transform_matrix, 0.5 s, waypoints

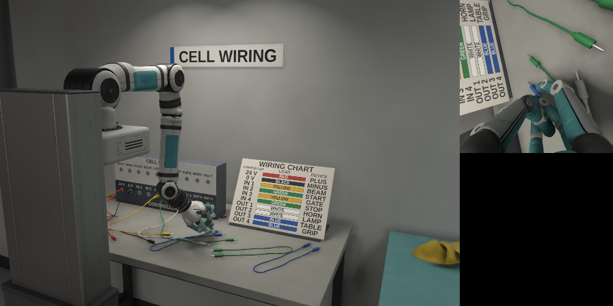R 522 -121 46, 51 -49 -71, -1 82 -57, 20, tips 0 29 98, 13 -5 147, -7 -11 122, -8 11 146, -26 -8 109. Base. Camera -719 -782 643, 88 42 -20, 43 -90 1
matrix: -0.863 -0.011 0.505 0.522 -0.295 0.822 -0.487 -0.121 -0.410 -0.569 -0.713 0.046; gripper: 0.020; thumb: 0.000 0.029 0.098; index: 0.013 -0.005 0.147; middle: -0.007 -0.011 0.122; ring: -0.008 0.011 0.146; little: -0.026 -0.008 0.109
base: 0.000 0.000 0.000

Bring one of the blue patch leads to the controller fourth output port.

matrix: -0.668 -0.341 0.662 0.520 -0.615 0.753 -0.233 -0.066 -0.419 -0.563 -0.713 0.046; gripper: 0.022; thumb: 0.000 0.028 0.100; index: 0.013 -0.005 0.146; middle: -0.009 -0.013 0.118; ring: -0.008 0.010 0.146; little: -0.026 -0.008 0.108
